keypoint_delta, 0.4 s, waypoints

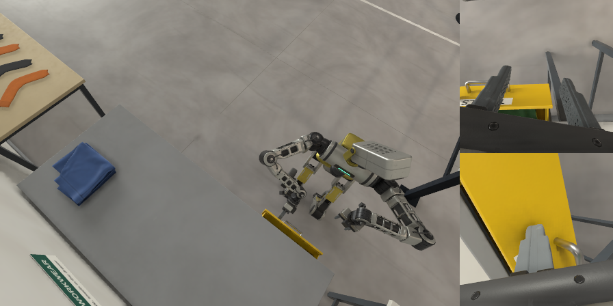R 389 1485 258, -50 60 -63, 44 80 42, 0. L 680 1305 206, 0 100 0, 59 0 -81, 62. Base. Camera 2217, 5 91 42, 100 -6 0

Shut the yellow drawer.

R494505492496490496495491495 L500500500 B500500500
